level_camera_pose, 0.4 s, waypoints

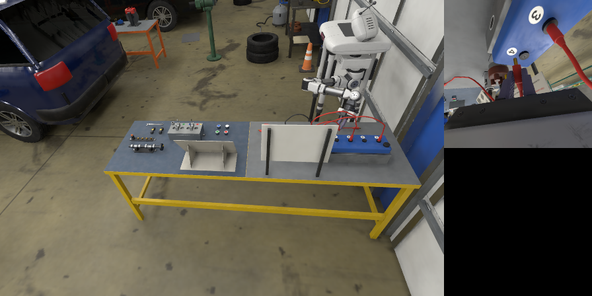R 709 1134 1303, -43 79 -44, 59 -13 -80, 16. Base. Camera 1356, -7 69 72, 100 10 0
R677784576457579456559487420016 B500500500

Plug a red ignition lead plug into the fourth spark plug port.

R676784567445563444570498429000
